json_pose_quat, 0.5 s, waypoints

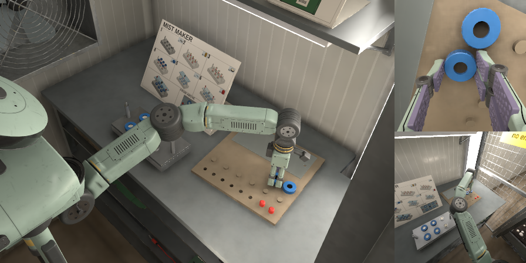R 795 -324 34, 0 0 -100, -89 -46 0, 43. Camera 33 -721 1074, 49 50 -71, 71 -70 0
{"arm": {"position": [0.795, -0.324, 0.034], "rotation": [0.000, -0.854, 0.521, 0.000], "gripper": 0.043}}

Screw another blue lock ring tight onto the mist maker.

{"arm": {"position": [0.790, -0.314, 0.087], "rotation": [0.000, -0.860, 0.510, 0.001], "gripper": 0.037}}
